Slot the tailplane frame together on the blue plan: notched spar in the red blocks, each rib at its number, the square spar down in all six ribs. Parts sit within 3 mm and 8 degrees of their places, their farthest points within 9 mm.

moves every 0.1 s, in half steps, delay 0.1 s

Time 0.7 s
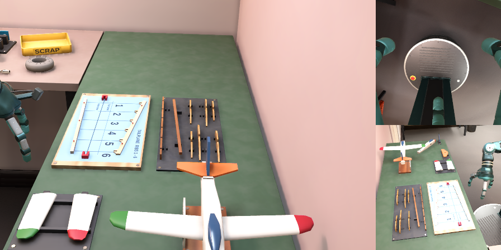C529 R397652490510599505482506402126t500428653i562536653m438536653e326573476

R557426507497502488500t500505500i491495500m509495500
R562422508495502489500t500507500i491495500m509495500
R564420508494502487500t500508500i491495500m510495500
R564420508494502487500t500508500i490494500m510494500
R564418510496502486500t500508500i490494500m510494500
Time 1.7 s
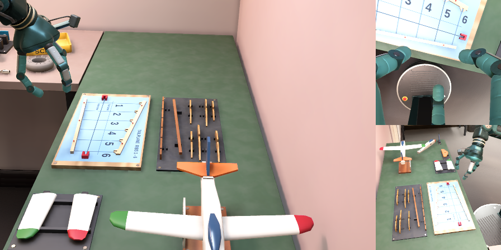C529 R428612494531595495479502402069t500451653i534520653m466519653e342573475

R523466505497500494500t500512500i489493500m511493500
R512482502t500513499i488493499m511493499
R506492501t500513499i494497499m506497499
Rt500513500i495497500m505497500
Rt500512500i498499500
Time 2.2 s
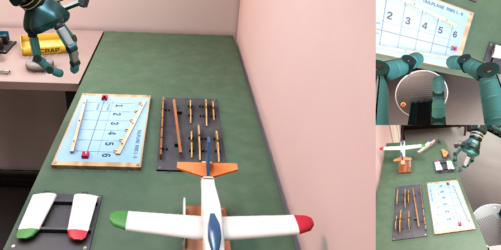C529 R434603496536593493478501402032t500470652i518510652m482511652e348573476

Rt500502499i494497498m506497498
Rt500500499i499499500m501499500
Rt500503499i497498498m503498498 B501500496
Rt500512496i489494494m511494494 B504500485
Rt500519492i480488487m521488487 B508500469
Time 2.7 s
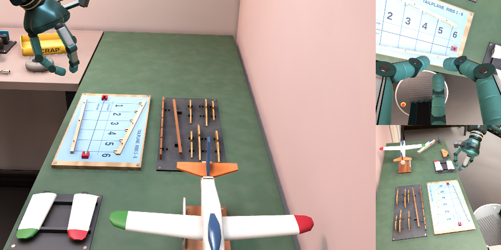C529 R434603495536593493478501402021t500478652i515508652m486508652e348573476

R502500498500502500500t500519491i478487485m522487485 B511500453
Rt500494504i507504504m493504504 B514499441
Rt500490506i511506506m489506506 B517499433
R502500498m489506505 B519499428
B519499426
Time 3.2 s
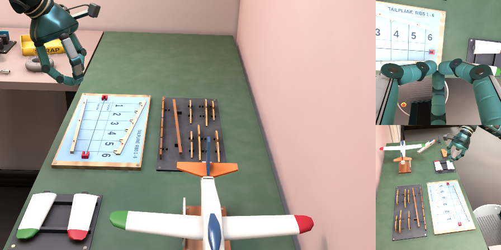C529 R443603476534593487461501408008t500486651i510506650m490506650e355573472

R500500498t500499500 B518499427
Ri501500500m499500500 B517499432
B515499441
B512499453
R498500502 B508499467
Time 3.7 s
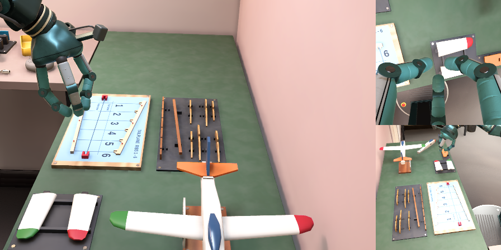C529 R449603445530593479439501421021t500482652i516509653m484509652e363573464

B504500482
B504500495
R499498504 B511500503
B524500506
B537500508
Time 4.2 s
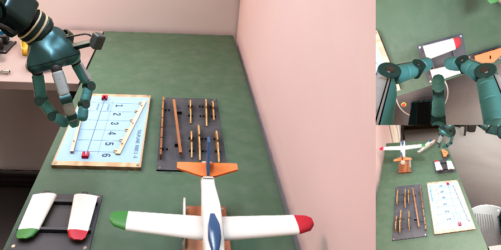C529 R451603437528593477434501425021t500482652i516509653m484509652e367573461

B547500509
B555500510
B562500511
B566501513
B566501513
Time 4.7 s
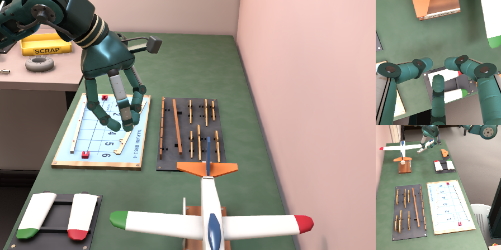C529 R477603435529593478436501423021t500482652i516509653m484509652e392573456

B564501511
B559500509
B552500509
B544500508
B532500507
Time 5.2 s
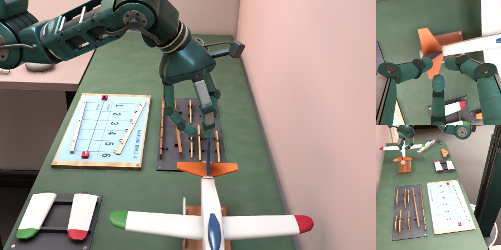C529 R511603434529593479439501421021t500482652i516509653m484509652e424573452

B520500504
hold
hold
hold
hold
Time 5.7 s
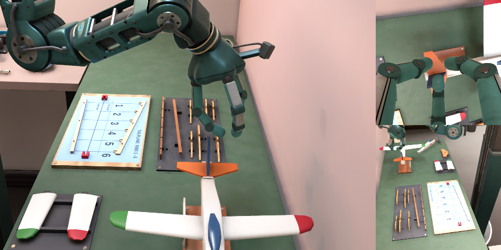C529 R521603435530593479440501420021t500482652i516509653m484509652e434573451

hold
hold
hold
hold
hold
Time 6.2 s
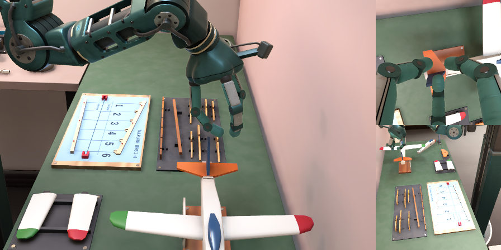C529 R520603434530593479440501420021t500482652i516509653m484509652e433573451

R496500502498496498500
R499504506494490499500
R498508514488482500500
R493512521481472496500
R489512526477464495500
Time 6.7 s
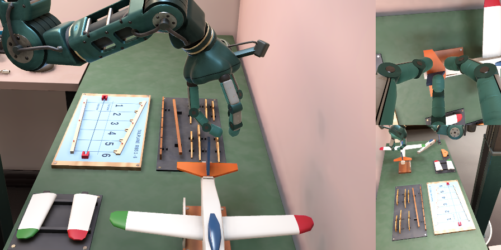C529 R520604436532592477446498416021t500482652i516509653m484509652e432573452

R486512530475458493500
R488512532473456493500
R488514534473454493500
R488514534473454493500
R488512534473454493500
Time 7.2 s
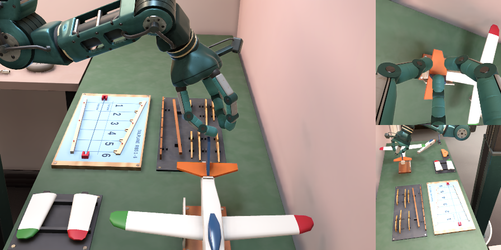C529 R517607443547583471480478404021t500482652i516509653m484509652e424574454

R488512534475454493500
R488510534475452493500
R488510534475452493500
R488512532475454493500
R488512532475454493500
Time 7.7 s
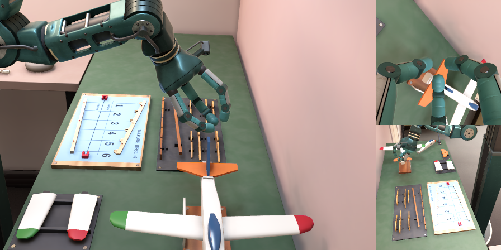C529 R514610453564573477518456412021t500482652i516509653m484509652e416573455

R488512532475454493500
R488512530475454491500
R486512530475452493500
R488512530475452493500
R490512530475454493500
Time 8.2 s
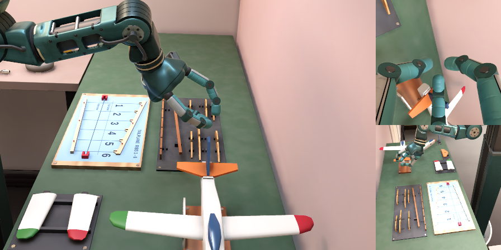C529 R511613461576564491547436440021t500482652i516509653m484509652e410573454

R487512528475454493500
R487512528475454493500
R487514528475454493500
R487514528473452493500
R489512528473452493500
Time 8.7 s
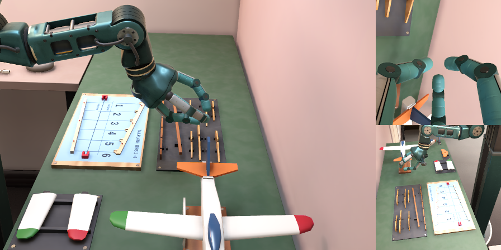C529 R508616469580559510560422480021t500482652i516509653m484509652e407572453

R489510528475454493500
R489512526475454493500
R489512526475454493500
R489510526475454495500
R489508526475454495500
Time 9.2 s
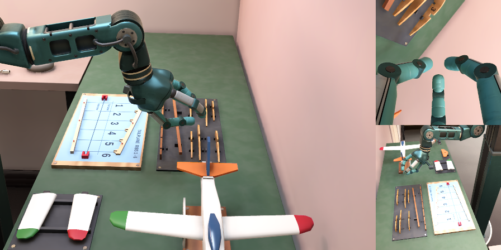C529 R505619477575559530554419525021t500482652i516509653m484509652e406572451

R489510526475452493500
R489510526475452493500
R489510526473454495500
R491508525473454495500
R491508527475454495500
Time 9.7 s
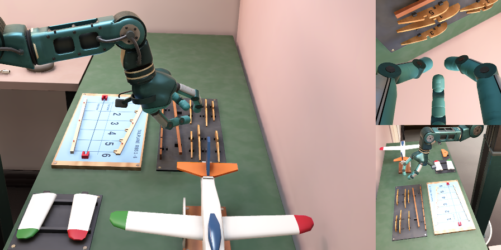C529 R502622484561565546530427562021t500482652i516509653m484509652e408572450

R491506527475454493500
R489506528475452493500
R489508526475452495500
R489508526475454495500
R489506528475454495500
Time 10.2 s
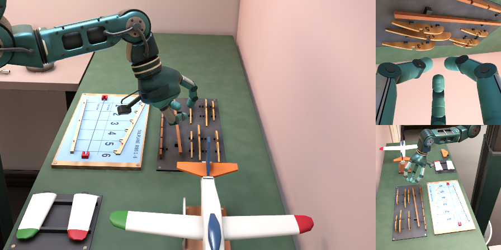C529 R498624492543574553494444583021t500482652i516509653m484509652e412573450

R489506528475452495500
R489508528477452495500
R489508528477452495500
R487508528475454495500
R487510528475454495500
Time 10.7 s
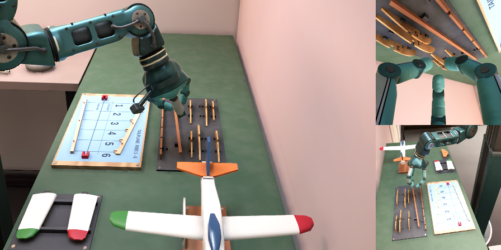C529 R495627499524584549455464582021t500482652i516509653m484509652e417573451

R488510530475454495500
R487508528475452493500
R487508528475452493500
R487510528475454495500
R485510528475454495500
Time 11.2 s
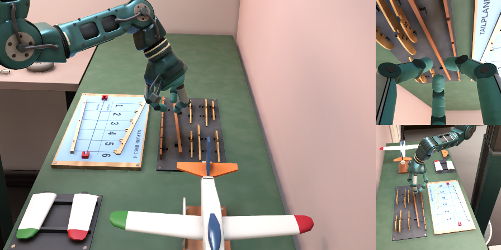C529 R491629506510593535422485561021t500482652i516509653m484509652e421574454

R485508528475454495500
R485510528475454495500
R488508530475454493500
R487506528475454493500
R489506526477458495500
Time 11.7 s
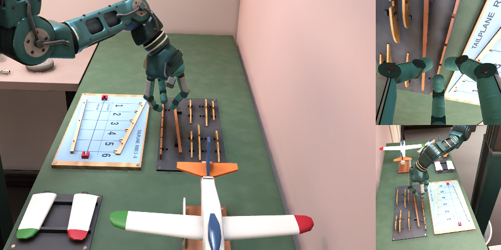C529 R487632513504599515403500524021t500482652i516509653m484509652e426574458

R491506521481466494500
R494506513487478496500
R497508506494486499500
R498510502498494500500
R498508502
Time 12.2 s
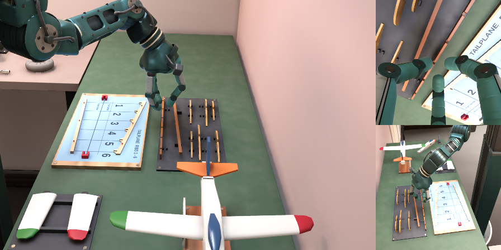C529 R485634517506600501400506497021t500482652i516509653m484509652e427573462

R500504502
R500502500
hold
hold
R498508496
R497518494
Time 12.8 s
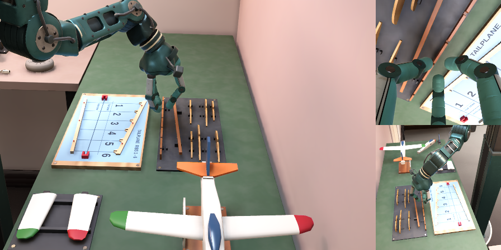C529 R485635517506600500400506496021t500482652i516509653m484509652e427573462

R497522494
R498522496
R498524498
R498526500
R500524500
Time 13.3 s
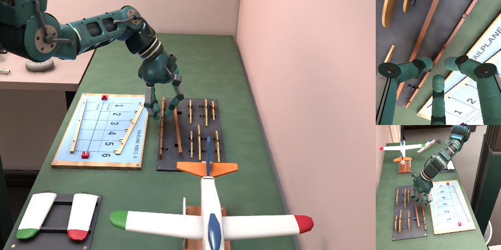C529 R484641516506600500400506496021t500482652i516509653m484509652e427573461

R500524500
R500520500
R500518500
R500512500
R500508500
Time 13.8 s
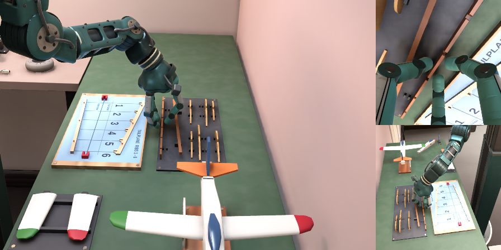C529 R484647516506600500400506496021t500482652i516509653m484509652e428573462

hold
hold
hold
Rt500505500i496497500m504498500
hold
Rt500505500i495497500m504498500
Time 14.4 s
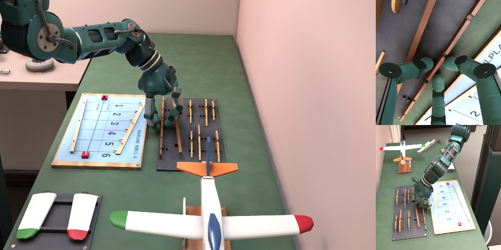C529 R484648516506600500400506496017t500484652i515509653m485509653e428573463

Rt500505500i495497500m505497500
Rt500505500i495497500
Rt500499500i495497500m505497500
Rt500499499i500500499m505497499
R500502500m506497499
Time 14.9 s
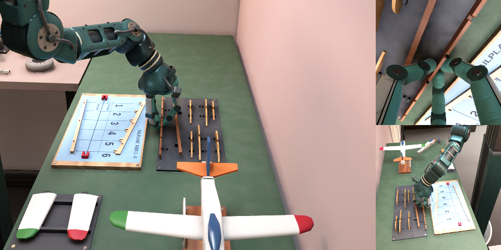C529 R484647516506600500400506496008t500487653i510506654m490506653e428573463

Rt500502499i497498499m502499499
Rt500512495i486492493m511494493
Rt500520489i475486483m521488484
Rt500525484i471483476m528484476
Ri473484478
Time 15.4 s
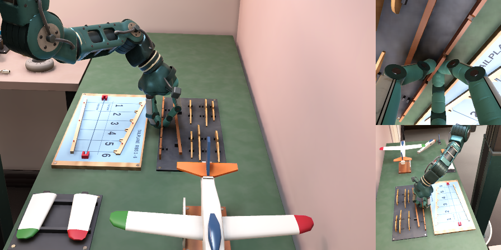C529 R484648516506600500400506496001t500488652i506503652m494503651e428573463

Rt500524485m526485478
Rt500523486
Rm525484479
hold
R500496500
R500490500i474484478m525484479
R500482500i474484478m525484479
R500476498i474484478m525484479
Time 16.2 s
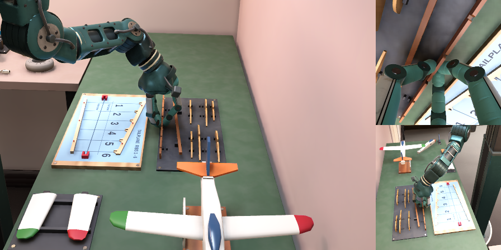C529 R484647516506600501400506496000t500489652i506503651m494503651e428573463

R498468498i474484478m524484479
R496466499i474484478m524484479
R486466500i474484478m524483479
R469470498i474483478m524483479
R449478498i474483478m524483479
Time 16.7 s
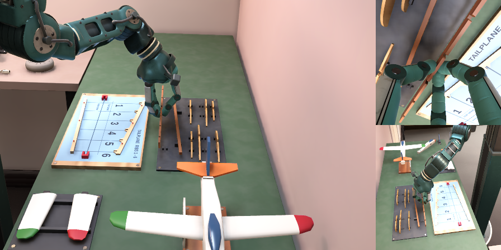C529 R483639516506600501400506496000t500489652i506503651m494503651e426573460

R429488497498500502500i474483478m524483479
R415496495499502504500i474483477m524483479
R404500494i475483477m524483479
R403500494500500504500i475483477m523483479
R407500496500500504500i475483478m523482480
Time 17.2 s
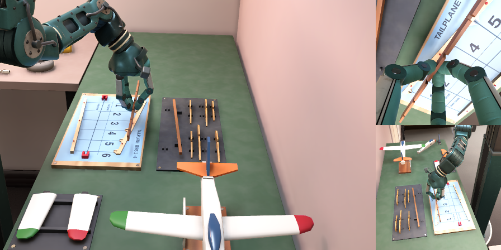C529 R464636515505600500400505497000t500489652i506503651m494503651e422574453

R419504496i475483478m523482480
R433508498499502504500i473484477m526485477
R454512500
R474516499500500504500
R488520500
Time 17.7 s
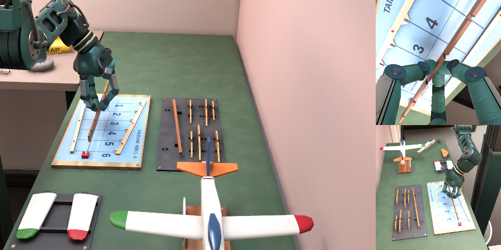C529 R444637514503600500400503498000t500488652i506503651m494503651e422573448

R496520500
R498516502
R500512500
R500506500
hold
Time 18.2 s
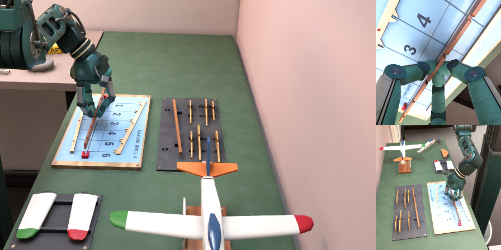C529 R443641514502600500400502497000t500488652i506503651m494503651e422573449

hold
R500506498
R498510496498500498500
R498510496
R500508500
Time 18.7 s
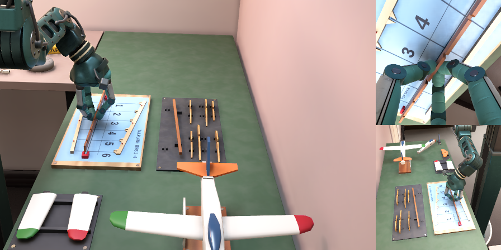C529 R442643514502600499400502497000t500488652i506503651m494503651e422573449

R500508500
R500508500
R500508500
R500508500
R500508500
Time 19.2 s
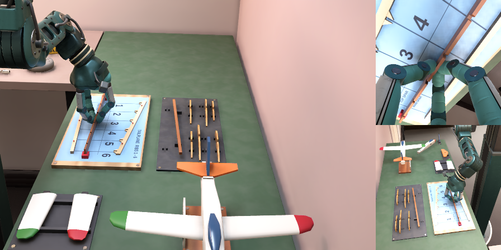C529 R442645514502600499400502497000t500488652i506503651m494503651e422574449

R500508500
R500506500
R500506500
hold
R500504498
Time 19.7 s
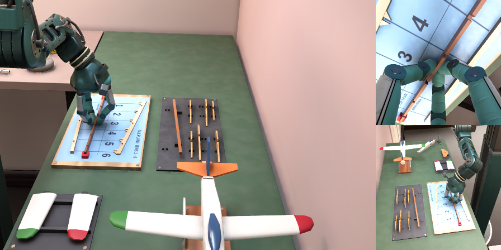C529 R442647514502600499400502497000t500489652i506503651m494503651e422574450

Rm526485478
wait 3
R500502500t500518490i479488484m521488484
Rt500506497i492496495m508496495
Rt500499500i501500500m499500500
Rt500499500
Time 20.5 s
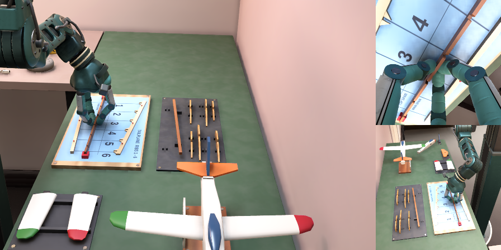C529 R442647514502600499400502497001t500488652i506504652m494504651e422574450

Rt500498500i501501500m499501500
Rt500498500i502501500m498501500
Rt500495500i506504500m494504500
Rt500493500i509505500m491505500
Rt500493501i510506501m490506501
R500500498t500494501i509505501m492505501
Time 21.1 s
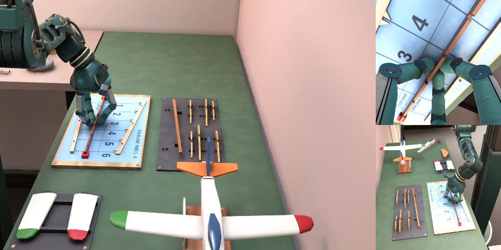C529 R442647514502600499400502497012t500483651i511506651m489506651e422574450

Rt500499501i505503502m495503502
Rt500505498i494497498m505497498
Rt500514494i482490492m517490492
Rt500521489i473485483m526485483
Rt500518490i477487484m523487484
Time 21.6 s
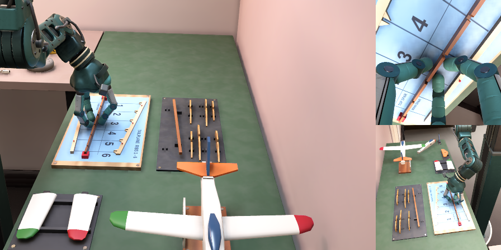C529 R442647514502600499400502497012t500484650i512507650m488507650e422574450

Rt500510496i489494494m511494494
R500498500t500504499i496498499m504498499
R500496500t500501501i500500501m500500501
Rt500499500i502501501m498501501
Rt500499500i503502501m497502501
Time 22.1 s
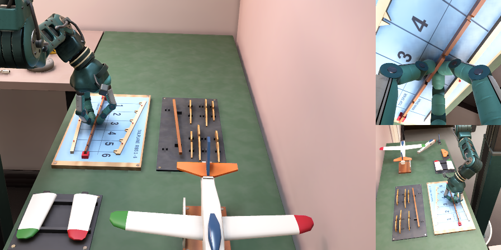C529 R442646514502600499400502497003t500487650i507504649m493504648e422574450

Rt500500501i502501502m498501502
Rt500500501i502501502m497502502
Rt500499501i502501502
Ri504502501m496502501
Rt500498500
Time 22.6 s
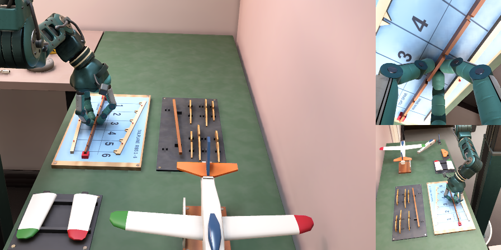C529 R442646514502600499400502497009t500485651i510506651m490506650e422574450

R500494500m497502501
R500486500t500500501i502501501
R500478500m499500501
R500472502
R506470503m500500501
